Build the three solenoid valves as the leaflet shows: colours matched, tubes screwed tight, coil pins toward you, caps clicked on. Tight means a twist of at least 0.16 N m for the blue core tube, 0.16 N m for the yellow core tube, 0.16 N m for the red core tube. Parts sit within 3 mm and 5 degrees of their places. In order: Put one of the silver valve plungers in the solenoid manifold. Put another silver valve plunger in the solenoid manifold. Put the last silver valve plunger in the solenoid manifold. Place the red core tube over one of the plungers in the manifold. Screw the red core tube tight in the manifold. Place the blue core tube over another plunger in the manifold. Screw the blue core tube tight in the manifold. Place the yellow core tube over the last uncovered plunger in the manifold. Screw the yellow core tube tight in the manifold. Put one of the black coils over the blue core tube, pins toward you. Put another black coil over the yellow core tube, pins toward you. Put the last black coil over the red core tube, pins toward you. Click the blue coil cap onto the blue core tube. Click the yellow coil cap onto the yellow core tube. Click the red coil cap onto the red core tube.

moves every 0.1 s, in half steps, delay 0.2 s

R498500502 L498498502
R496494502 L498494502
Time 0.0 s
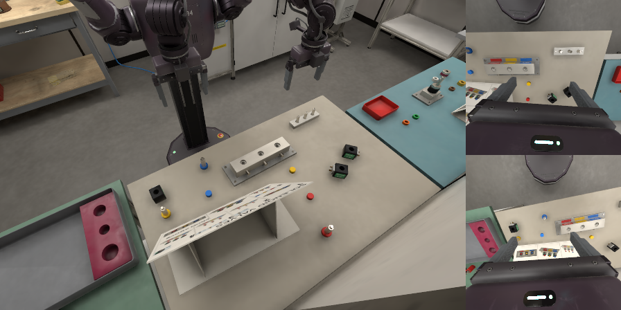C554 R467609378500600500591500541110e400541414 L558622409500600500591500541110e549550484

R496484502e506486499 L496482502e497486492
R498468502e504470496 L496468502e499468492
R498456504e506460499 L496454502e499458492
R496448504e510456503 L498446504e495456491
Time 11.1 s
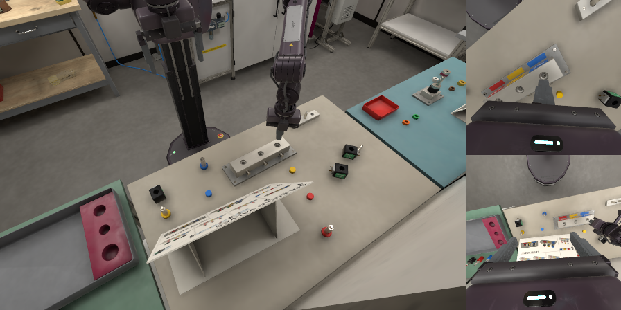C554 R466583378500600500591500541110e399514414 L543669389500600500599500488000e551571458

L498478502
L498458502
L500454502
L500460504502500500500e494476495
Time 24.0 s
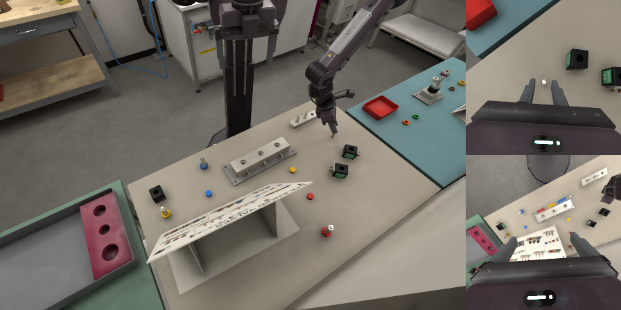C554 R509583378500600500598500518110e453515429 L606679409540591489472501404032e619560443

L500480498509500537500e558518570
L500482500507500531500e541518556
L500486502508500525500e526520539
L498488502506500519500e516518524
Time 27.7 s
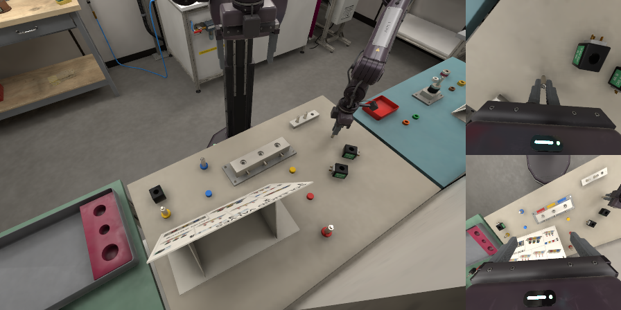C554 R509583378500600500598500518110e453515429 L607684408500600500476500403010e636572462

hold
R486516503e490502499 L498480500
R473536505e474502501 L496460500
R455560508e454512498 L488446501
R441580510e439526488 L478442498
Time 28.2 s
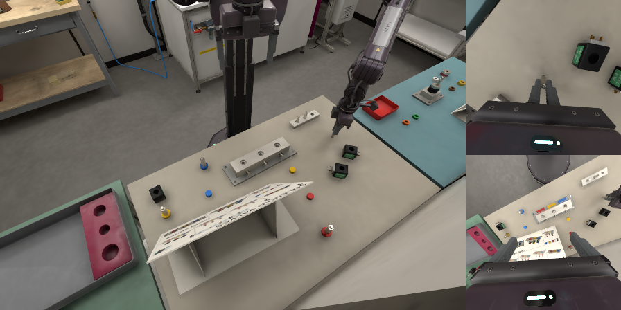C554 R508585378499600500598501518110e450515430 L607682408500600499476499403010e636570464

R433594510e433538482 L455444490500498500500
R429600509e435544484 L431452481502496500500
R429602509e439546486 L412466473
R429602509e437560482 L397476468500496500500
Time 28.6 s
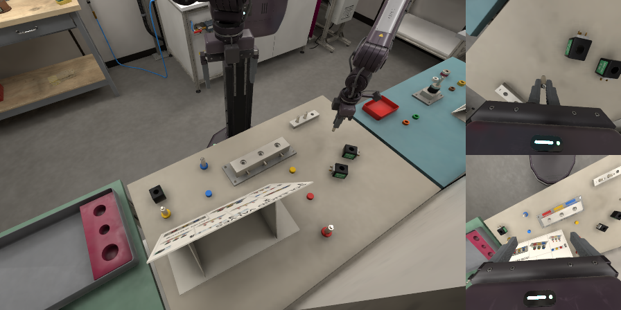C554 R495604380500600500598500518110e435522427 L600670406500600499477499403010e635566461

R431602509e439566482 L385484467
R431602511e443570486 L379492466500496500500
R431600511e440578492 L379494466500494500500
R431600511e444586497 L381494466
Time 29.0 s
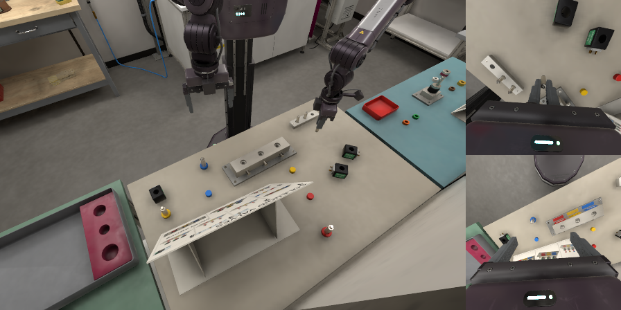C554 R480627381500600500598500518110e421536424 L576665399500600500480500402010e622566444

R435594510e451576503 L392498470498496500500
R443584509e463562507 L408504473498496500500
R459562508e475546506 L435508482
R475538508e483534504 L463510490500498502500
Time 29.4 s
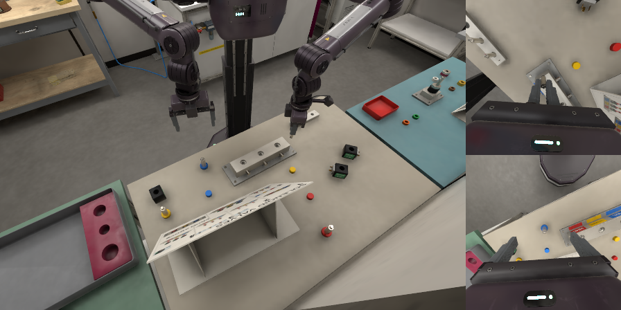C554 R464650383500600500598500518110e409553425 L551665391501600500484500401010e603568431

R491516505e496516500 L486508497
L498506502
hold
L502500502
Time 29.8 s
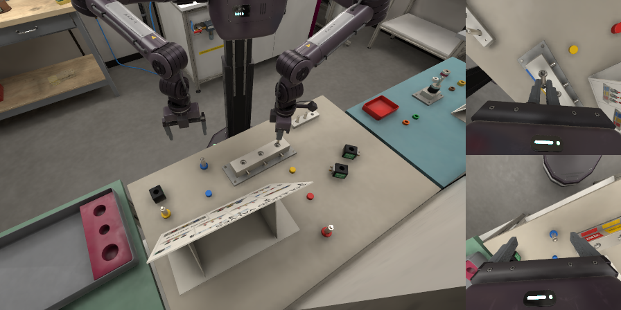C554 R459657384500600500598500518110e407557426 L543667389500600500485500401010e598570429

hold
hold
hold
hold
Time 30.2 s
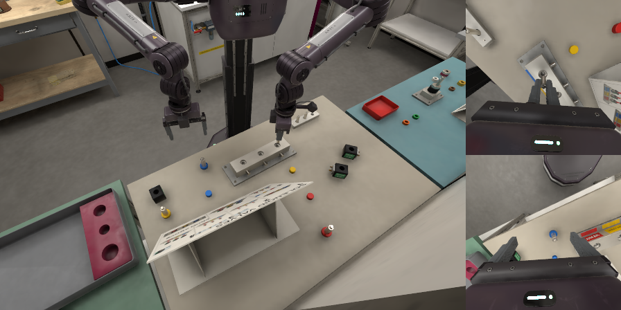C554 R459657384500600500598500518110e407557426 L543668389500600500485500401010e598570429

L506498505
R504496504 L508498505
R504496504
hold
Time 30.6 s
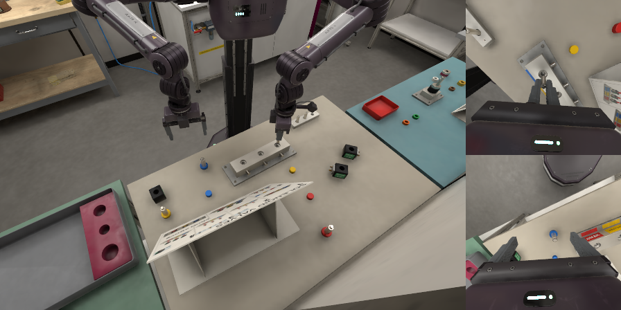C554 R459657384500600500598500518110e407557426 L543668389500600500485500401010e599570429

hold
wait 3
L502500502
L500504504
L500510504
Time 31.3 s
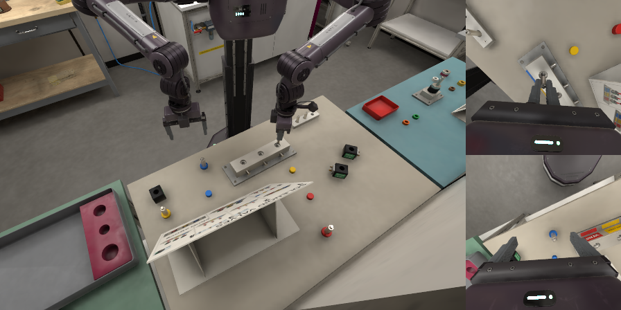C554 R460657384500600500598500518110e407557426 L543668389500600500485500401010e599570429

L500516502
L502518502
L502518502
L502518502
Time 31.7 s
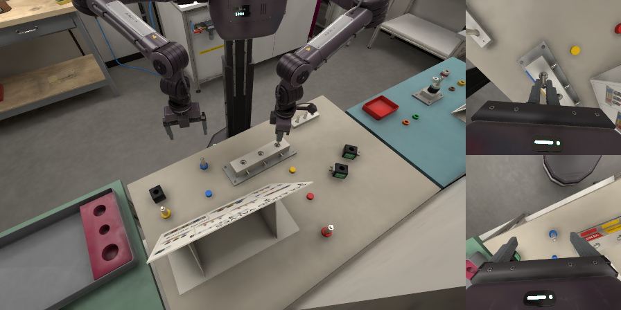C554 R460657384500600500598500518110e407557426 L543671389500600500485500401010e598572429

L502518504
L502516502
L502514502
hold
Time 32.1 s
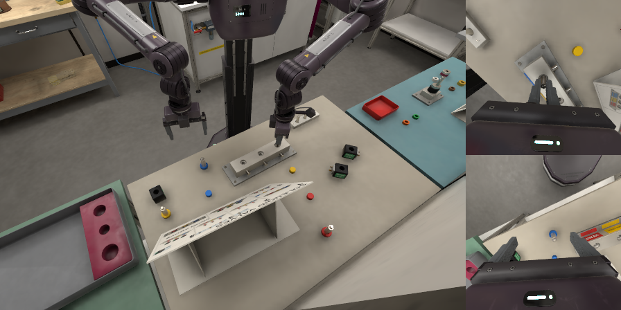C554 R460657384500600500598500518110e407557426 L543675389500600500485500401010e597574429

hold
L502500502
hold
L502500502500500500518
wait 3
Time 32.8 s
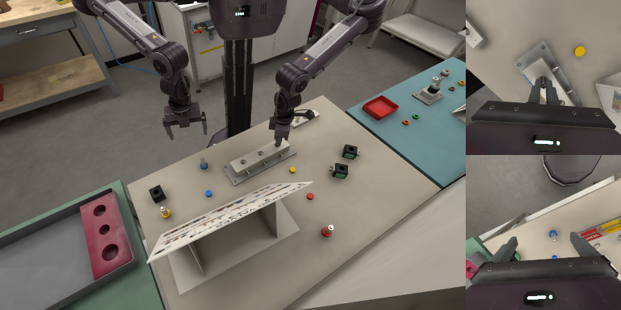C554 R460657384500600500598500518110e407557426 L543676389500600500485500401010e597575429

hold
hold
hold
hold
